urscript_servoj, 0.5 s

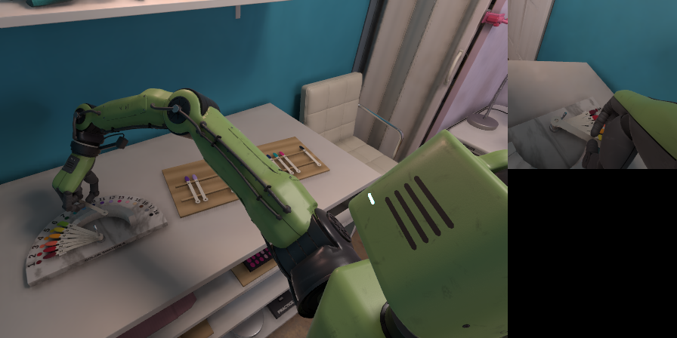R joints -44 120 53 68 85, 492 -546 92, 2 1 -100, 70 71 2, 0, tips 18 35 106, 19 56 108, 7 43 70, -10 40 63. Torso joints 558. Base. Camera 265 67 659, -26 -72 -64, -95 31 4
servoj([-0.7765, 2.0919, 0.9199, 1.1814, 1.4838])
rq_move(255)
set_thumb([0.018, 0.035, 0.106])
set_index([0.019, 0.056, 0.108])
set_middle([0.007, 0.043, 0.070])
set_ring([-0.010, 0.040, 0.063])
set_torso([0.558])
set_base([0.000, 0.000, 0.0000])

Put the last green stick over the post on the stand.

servoj([-0.7726, 2.1127, 1.0183, 1.0178, 1.5795])
set_thumb([0.018, 0.036, 0.105])
set_index([0.019, 0.054, 0.107])
set_middle([0.007, 0.043, 0.071])
set_base([0.000, 0.000, 0.0002])
